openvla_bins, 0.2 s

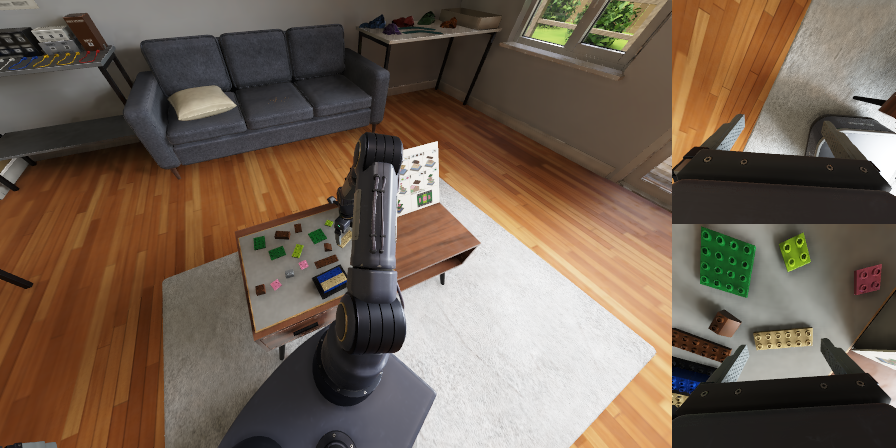R 45 40 963, 0 64 77, 61 -61 51, 102. L -627 495 428, 0 64 77, 66 -58 48, 110. Base. Head -49 50. Camera 1244, 0 -64 -77

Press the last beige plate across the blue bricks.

128 127 128 128 128 128 237 128 128 128 128 128 128 255 128 128 128 128 128
